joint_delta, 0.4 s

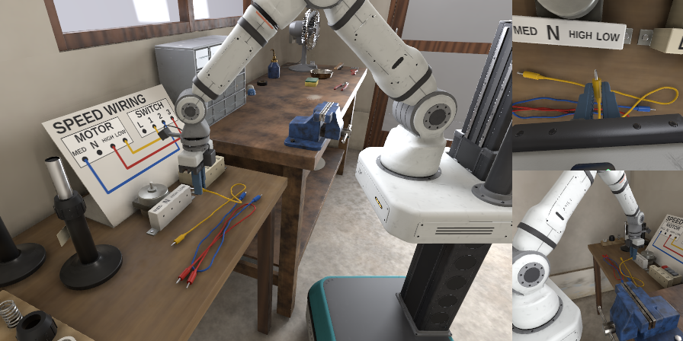R joints -6 42 96 0 42 20, 631 56 79, 1 0 -100, -25 -97 -1, 10. Torso joints 505. Camera 479 738 514, 0 -87 -49, -100 0 0

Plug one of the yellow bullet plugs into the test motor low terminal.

R513529497500475573490
